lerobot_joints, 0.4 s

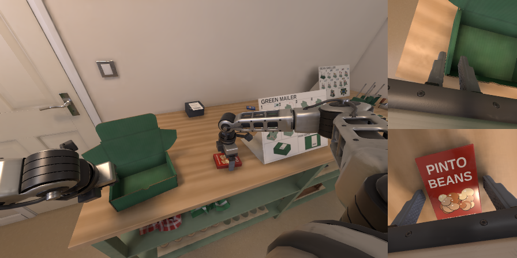R joints 78 67 -99 100 -103 78 -33, 405 -377 15, -5 -13 -99, -94 35 0, 97. L joints 95 35 -104 121 -121 76 -90, 439 88 122, 47 -4 -88, -6 -100 1, 22. Torso joints 455. Base. Head -29 35. Camera 117 -42 485, 71 -39 -58, -48 -88 0
{"right_j1.pos": 78.3, "right_j2.pos": 67.1, "right_j3.pos": -99.3, "right_j4.pos": 99.9, "right_j5.pos": -102.7, "right_j6.pos": 77.6, "right_j7.pos": -33.5, "right_grip.pos": 88, "left_j1.pos": 95.2, "left_j2.pos": 34.5, "left_j3.pos": -104.4, "left_j4.pos": 121.4, "left_j5.pos": -121.0, "left_j6.pos": 75.8, "left_j7.pos": -90.1, "left_grip.pos": 20, "t1.pos": 455.1, "forward.pos": 0.0, "left.pos": 0.0, "turn_left.pos": 0.0, "pan.pos": -28.7, "tilt.pos": 35.5}

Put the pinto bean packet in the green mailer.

{"right_j1.pos": 78.3, "right_j2.pos": 67.1, "right_j3.pos": -99.3, "right_j4.pos": 99.9, "right_j5.pos": -102.7, "right_j6.pos": 77.6, "right_j7.pos": -33.5, "right_grip.pos": 81, "left_j1.pos": 95.2, "left_j2.pos": 34.5, "left_j3.pos": -104.5, "left_j4.pos": 121.4, "left_j5.pos": -121.0, "left_j6.pos": 75.8, "left_j7.pos": -90.1, "left_grip.pos": 20, "t1.pos": 455.1, "forward.pos": -0.1, "left.pos": 0.0, "turn_left.pos": 0.0, "pan.pos": -28.6, "tilt.pos": 35.5}
